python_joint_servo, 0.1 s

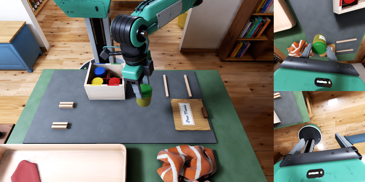R joints 122 65 -86 122 -60 110 -117, 405 -305 360, 0 0 -100, 0 -100 0, 110. L joints 101 41 -96 79 86 -95 -75, 705 328 202, 8 20 -98, -93 37 0, 53. Torso joints 535. Camera 1045 309 624, -61 0 -79, -2 100 1
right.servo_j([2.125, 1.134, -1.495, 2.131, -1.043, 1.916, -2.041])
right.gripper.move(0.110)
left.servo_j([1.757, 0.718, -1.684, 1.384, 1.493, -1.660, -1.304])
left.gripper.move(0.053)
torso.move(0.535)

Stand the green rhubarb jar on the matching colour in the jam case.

right.servo_j([2.122, 1.136, -1.497, 2.134, -1.046, 1.913, -2.042])
left.servo_j([1.789, 0.724, -1.682, 1.526, 1.568, -1.758, -0.819])
left.gripper.move(0.043)
torso.move(0.537)
